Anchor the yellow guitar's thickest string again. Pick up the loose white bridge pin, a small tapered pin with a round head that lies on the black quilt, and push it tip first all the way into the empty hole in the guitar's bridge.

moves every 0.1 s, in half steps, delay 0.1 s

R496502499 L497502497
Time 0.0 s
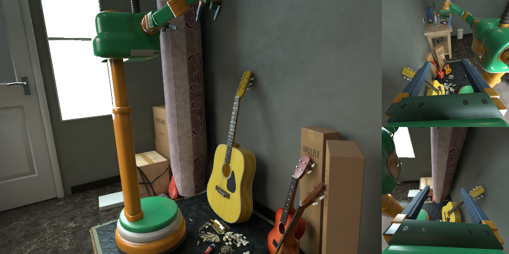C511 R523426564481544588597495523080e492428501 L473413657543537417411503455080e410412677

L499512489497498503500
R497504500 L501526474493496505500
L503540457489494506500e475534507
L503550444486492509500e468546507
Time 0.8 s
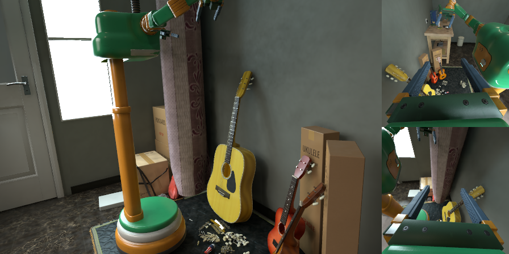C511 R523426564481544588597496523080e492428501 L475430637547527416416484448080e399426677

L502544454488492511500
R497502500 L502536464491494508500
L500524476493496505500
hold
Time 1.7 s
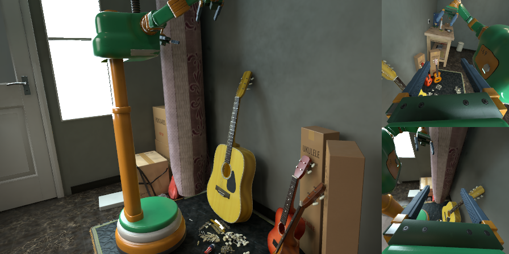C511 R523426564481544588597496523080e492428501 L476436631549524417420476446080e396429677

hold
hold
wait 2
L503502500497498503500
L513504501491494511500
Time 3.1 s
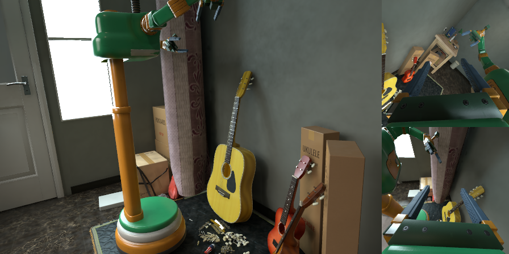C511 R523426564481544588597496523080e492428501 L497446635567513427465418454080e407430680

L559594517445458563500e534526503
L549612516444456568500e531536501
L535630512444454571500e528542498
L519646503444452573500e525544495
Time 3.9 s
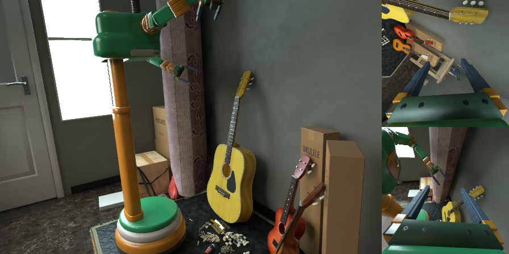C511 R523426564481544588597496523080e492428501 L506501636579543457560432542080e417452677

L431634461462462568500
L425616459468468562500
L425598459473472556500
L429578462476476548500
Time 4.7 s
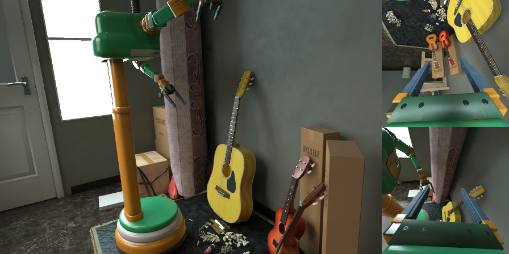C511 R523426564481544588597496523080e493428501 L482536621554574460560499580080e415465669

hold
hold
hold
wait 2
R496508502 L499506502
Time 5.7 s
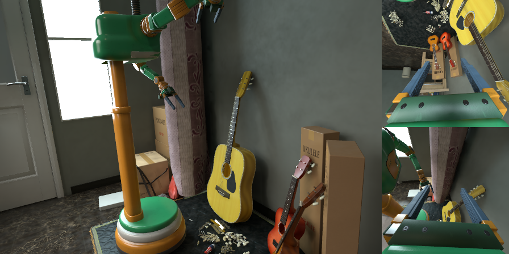C511 R523430564481544588597496523080e492432501 L482540621553574460560500580080e415469669

R496540502e506536505 L499538502e496532505
R496546502e505540504 L499546502e499536504
R497550500e503542503 L497552500e500540503
R497554500e502542501 L500556500e502542501
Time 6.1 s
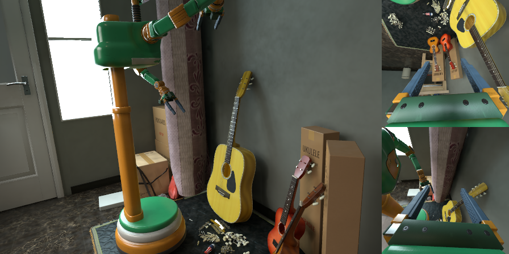C511 R524439564481544588597496523080e492440501 L482549621553574460560500580080e415478668

R496552502e502542501 L499552502e500540503
R494548500e503542503 L499548502e497538503
R494544500e506540505 L497544500e496536505
R496544502e506540505 L497544500e498536506
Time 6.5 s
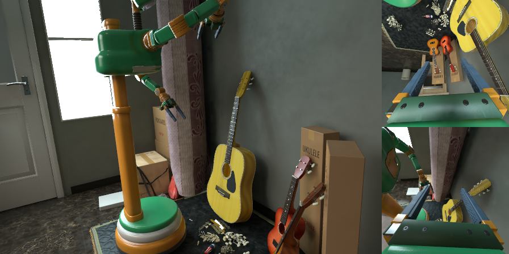C511 R523450564481544588597496523080e492450501 L482559621553574460560500580080e415488668

R496544502e506540505 L499544502e498536506
R496544502e506540505 L499546502e499536504
R497546500e505540504 L499546502e499536504
R497544500e506540505 L499544502e496536505
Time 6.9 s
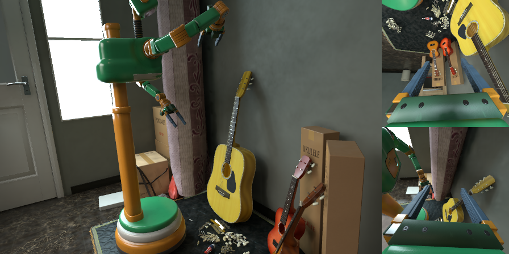C511 R523459564481544588597496523080e492459501 L482569621553574460560500580080e415497668

R496544502e506540505 L499546502e497538503
R496544502e506540505 L499544502e499536504
R496542502e506540505 L500542500e498534506
R496544502e506540505 L499546502e499536504
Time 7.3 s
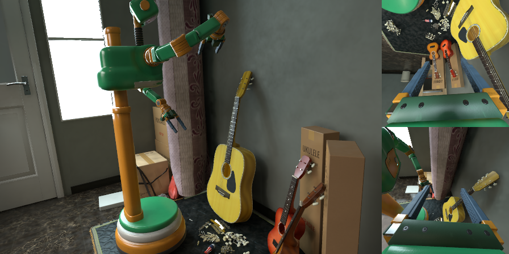C511 R523468564481544588597496523080e492468501 L482578621553574460560500580080e415506668

R496544502e506540505 L499546502e497536503
R497544500e506540505 L499544502e496536505
R497542500e506540505 L498542499e498536506
R496546502e505540504 L500546500e499536504
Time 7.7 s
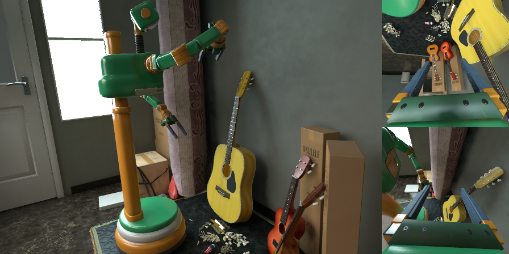C511 R523478564481544588597496523080e492477501 L482588621553574460560500580080e415515668

R496546502e505540504 L499546502e499536504
R497544500e506540505 L499544502e498536506
R497542500e509540505 L499542502e496536505
R496544502e506540505 L499544502e497536503
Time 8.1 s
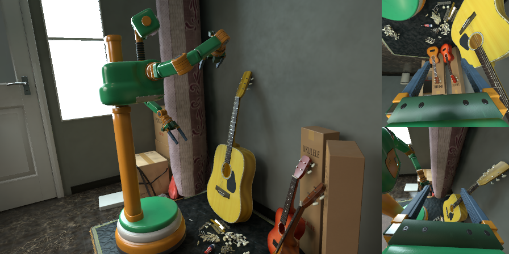C511 R523486564481544588597496523080e492486501 L482596621553574460560500580080e415524668

R496544502e505540504 L499544502e499536504
R496542502e506540505 L500542500e498534506
R497544500e506540505 L500544500e499536504
R497546500e505540504 L499546502e499538504
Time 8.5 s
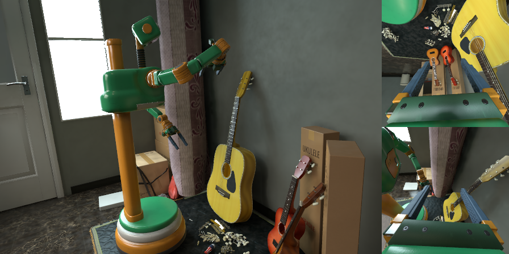C511 R523495564481544588597496523080e492495501 L482605621553574460560500580080e415533668

R497546500e505540504 L499546502e497536503
R496542502e506538505 L499544502e496534505
R496540502e506538505 L500542500e498534506
R496544502e506540505 L500544500e499536504
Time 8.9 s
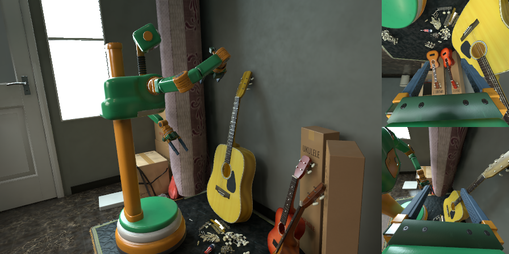C511 R523504564481544588597496523080e492504501 L482613621553574460560500580080e415542668

R497544500e506540505 L499544502e498536506
R497542500e506540505 L499544502e496536505
R497544503e506540505 L499544502e497536503
R497546503e505540504 L500546500e499536504
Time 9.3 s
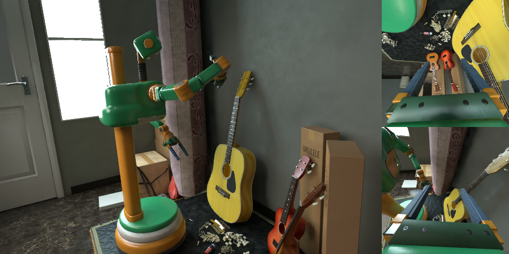C511 R523513564481544588597496523080e492513501 L482622621553574460560500580080e415551668

R497542500e506540505 L500544500e499534504
R497542500e506540505 L500542500e498534506
R496542502e506540505 L499540502e495534506
R496536502e509540505 L499536502e495532506
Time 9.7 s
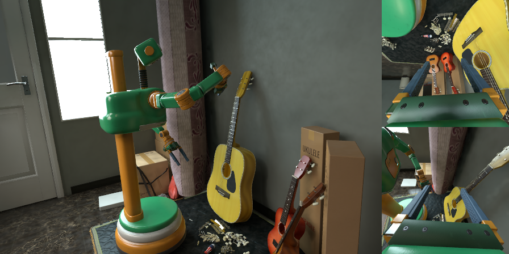C511 R523521564481544588597496523080e492522501 L482631621553574460560500580080e415560668

R497530500e512536508 L500530500e495528509
R497524500e510526506 L500524500e496520507
R497516500e506514505 L499518502e498510506
R496510502 Le499502504
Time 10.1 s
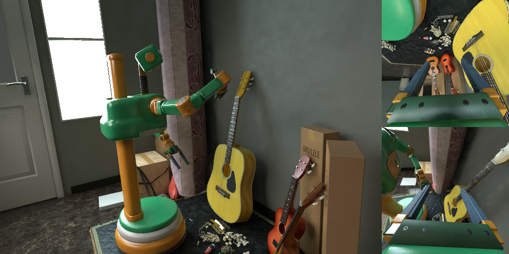C511 R523526564481544588597496523080e493528501 L482636621553574460560500580080e415565669

L500506500
hold
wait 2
R497506500 L500506500
R497510500 L500512500
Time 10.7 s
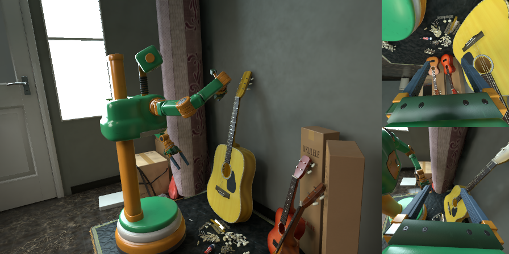C511 R523526564481544588597496523080e492528501 L482636621553574460560500580080e415566669

R497518500e506512505 L499520502e497510503
R497526500e508524507 L499526502e496520505
R499534502e508532507 L499532502e496526507
R497540503e506536505 L500540500e498532506
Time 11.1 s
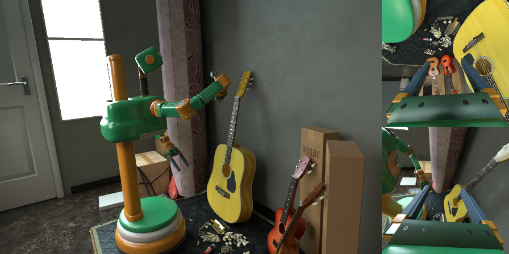C511 R523531564481544588597496523080e492533501 L482641621553574460560500580080e415570669

R496546502e505540504 L500548500e499538504
R497552500e502542501 L500554500e499540502
R497556500e500542500 L499556502e500540500
R497550500e503540503 L499550502e499538502
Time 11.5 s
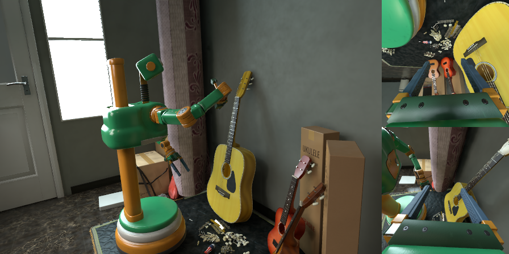C511 R523542564481544588597496523080e492542501 L482652621553574460560500580080e415580668

R497542500e506540505 L499544502e498536506
R497544500e506540505 L500546500e499536504
R496544502e506540505 L500544500e499536504
R497544503e506540505 L500544500e496536505
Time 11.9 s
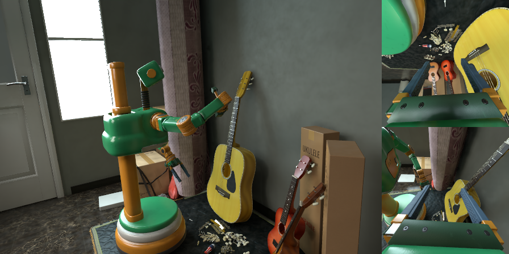C511 R523550564481544588597496523080e492551501 L482660621553574460560500580080e415589668

R499546502e505540504 L500546503e496536505
R497544500e505540504 L500544503e498536506
R497544500e505542504 L500544500e498536506
R497544500e506542505 L500544500e498538506
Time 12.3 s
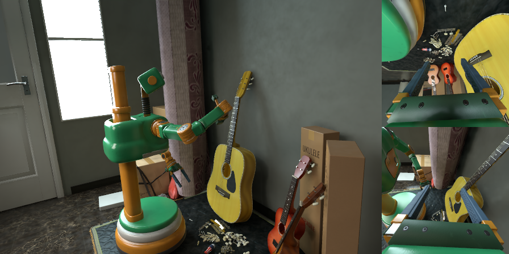C511 R523560564481544588597496523080e492560501 L482670621553574460560500580080e415598668

R497546500e506542505 L500546500e497538503
R497548500e505542504 L500548500e497538503
R499546502e505540504 L500546500e499538504
R499542502e506540505 L499544502e498536506
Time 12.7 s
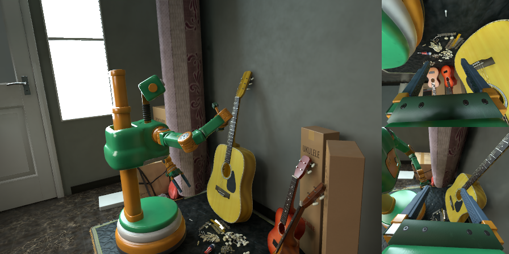C511 R523569564481544588597496523080e492570501 L482678621553574460560500580080e415608668

R496544502e505540504 L499546502e498536506
R496544502e505540504 L500544500e496536505
R497544500e505540504 L502546501e497536503
R497544500e506540505 L502544501e499536504
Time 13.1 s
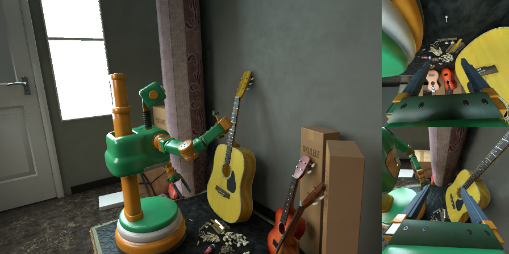C511 R523579564481544588597496523080e492579501 L482688621553574460560500580080e415617668

R499544502e506540505 L500544500e498536506
R499544502e506540505 L499546502e496536505
R497544500e505540504 L500546500e497536503
R497544500e505540504 L500544500e499536504
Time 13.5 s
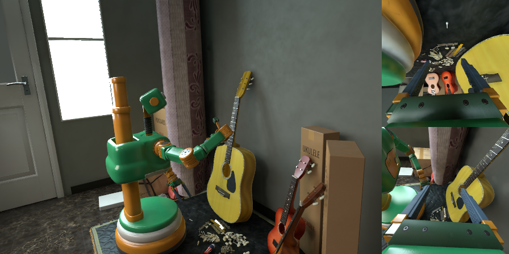C511 R523586564481544588597496523080e492588501 L482696621553574460560500580080e415626668

R497546500e505540504 L500544500e498536506
R499546502e505542504 L500546500e496538505
R499544502e506540505 L502546501e496538505
R497544500e506540505 L502544501e498536506
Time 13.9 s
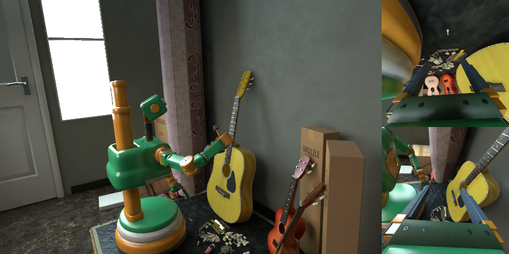C511 R523596564481544588597496523080e492597501 L482705621553574460560500580080e415635668

R497544500e505540504 L500544500e498536506
R497544500e506540505 L499544502e496536505
R499540502e509540505 L500542500e495536506
R499534502e512540508 L500534500e495532509
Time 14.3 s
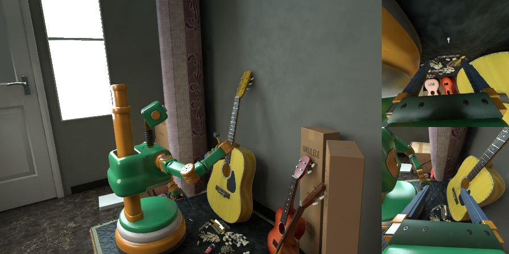C511 R523605564481544588597496523080e492606501 L481714621553574460560500580080e415644668

R499526502e510530506 L502526501e496524507
R497518500e506518505 L502520501e498512506
R497512500 L500512500e497502503
Le497498503
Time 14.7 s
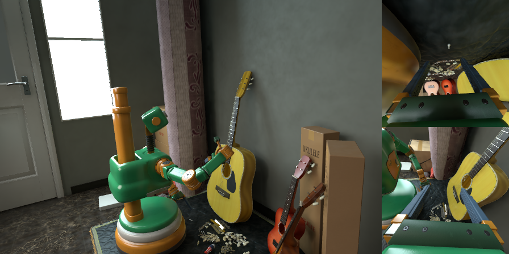C511 R523609564481544588597496523080e493611501 L482719621553574460560500580080e415648669

hold
hold
L502506501500500500460
L505518504500500500460
L508532507500500500460
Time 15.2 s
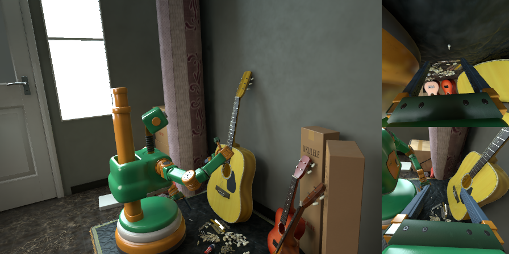C511 R523609564481544588597496523080e493611501 L482720621553574460560500580070e415649668

L511538509500500500462
L511538509
L508532509
L505524507
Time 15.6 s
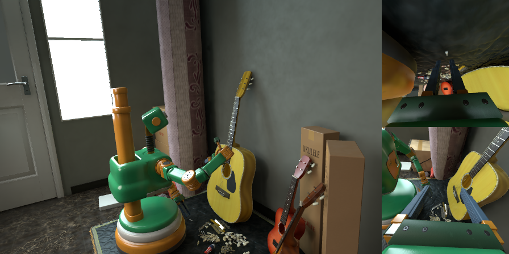C511 R523609564481544588597496523080e493611501 L484727623553574459560500580021e420651667

L503514505
hold
hold
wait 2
L503504500
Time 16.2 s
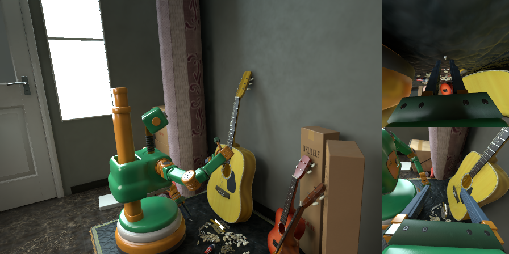C511 R523609564481544588597496523080e493611501 L484729624553574460560500580021e421651666

hold
hold
hold
L502508501
L502512501
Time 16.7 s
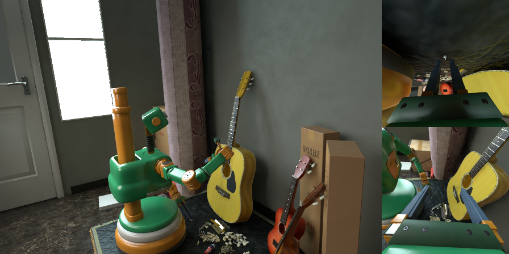C511 R523609564481544588597496523080e493611501 L484729624553574460560500580021e422651666

L502512501
L500512500
L500514500
L500516503
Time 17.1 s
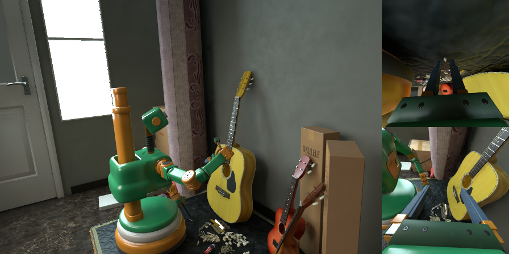C511 R523609564481544588597496523080e493611501 L484731623553574460560500580021e422652665

L502512501
L505510497
L507508495
L508508497
